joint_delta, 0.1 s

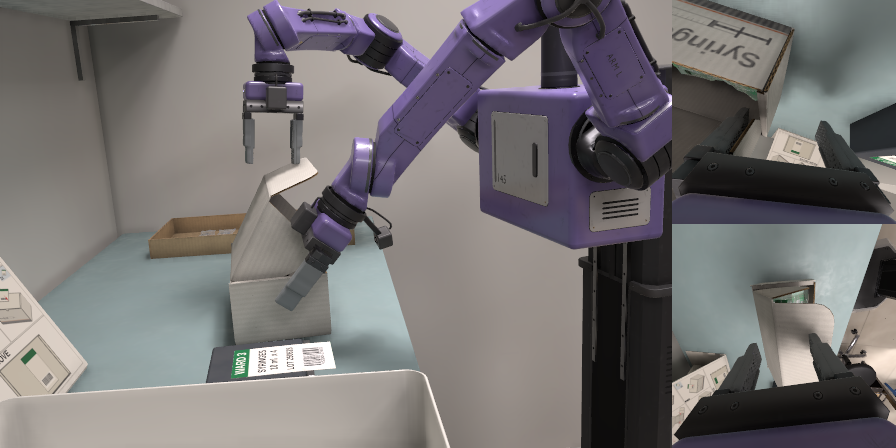R joints 134 17 61 75 -18 -101 -12, 551 -61 257, 10 6 -99, -99 0 -10, 68. L joints 148 19 22 116 -98 -19 99, 577 144 98, 61 -19 -77, 10 98 -16, 94. Torso joints 692. Base. Camera 706 1081 391, -21 -95 -22, -97 23 -7

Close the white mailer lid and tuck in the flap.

R500501500501499501500500 L516509501524486491519500 B500500500
